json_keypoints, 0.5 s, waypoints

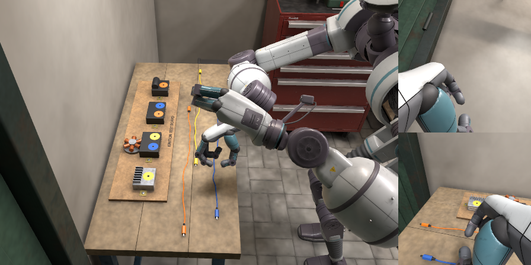R 616 260 112, 1 47 -88, 100 -8 -3, 11, tips 24 36 133, 26 79 135, 8 54 93. L 664 367 465, 68 -67 -30, -64 -35 -69, 11, tips 24 -36 133, 26 -79 135, 8 -54 93. Base. Camera 657 1020 972, 1 -73 -68, -100 -3 1
{"right": {"points": [614.9, 204.2, 218.0, 600.6, 261.4, 112.4, 631.1, 258.9, 111.3], "thumb": [24.1, 35.6, 133.0], "index": [26.2, 78.9, 135.0], "middle": [8.5, 54.3, 93.1]}, "left": {"points": [582.4, 447.3, 501.6, 654.5, 362.1, 454.9, 674.2, 372.8, 476.1], "thumb": [24.1, -35.5, 133.4], "index": [26.2, -79.0, 135.2], "middle": [8.0, -54.4, 92.7]}, "base": [0.0, 0.0, 0.000]}

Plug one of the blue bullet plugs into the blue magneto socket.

{"right": {"points": [611.8, 274.5, 167.8, 601.4, 318.0, 55.4, 631.9, 316.9, 56.3], "thumb": [24.2, 36.5, 132.8], "index": [26.4, 79.9, 135.2], "middle": [8.4, 54.3, 93.5]}, "left": {"points": [594.1, 437.4, 488.3, 675.8, 370.0, 429.8, 689.9, 370.4, 457.1], "thumb": [24.2, -36.4, 133.8], "index": [26.4, -80.1, 135.6], "middle": [7.7, -54.4, 92.9]}, "base": [0.0, 0.1, 0.000]}
